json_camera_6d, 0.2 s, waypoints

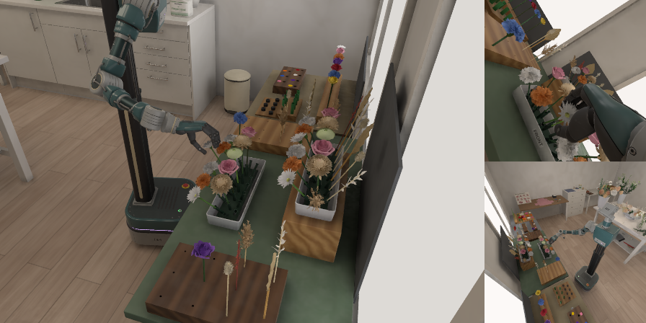R -115 -53 1318, 52 80 30, 84 -54 -4, 36, tips 15 20 125, 21 71 126, 4 71 125, -13 65 121, -27 67 109. Base. Camera 893, 3 -81 -59
{"arm": {"position": [-0.115, -0.053, 1.318], "rotation": [-0.126, -0.271, 0.954, 0.842, -0.538, -0.041], "gripper": 0.036, "thumb": [0.015, 0.020, 0.125], "index": [0.021, 0.071, 0.126], "middle": [0.004, 0.071, 0.125], "ring": [-0.013, 0.065, 0.121], "little": [-0.027, 0.067, 0.109]}, "base": [0.000, 0.000, 0.000]}

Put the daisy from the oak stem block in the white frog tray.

{"arm": {"position": [-0.110, -0.047, 1.319], "rotation": [-0.126, -0.271, 0.954, 0.843, -0.537, -0.041], "gripper": 0.033, "thumb": [0.015, 0.022, 0.125], "index": [0.021, 0.069, 0.125], "middle": [0.004, 0.071, 0.125], "ring": [-0.013, 0.065, 0.121], "little": [-0.027, 0.067, 0.109]}, "base": [0.000, 0.000, 0.000]}
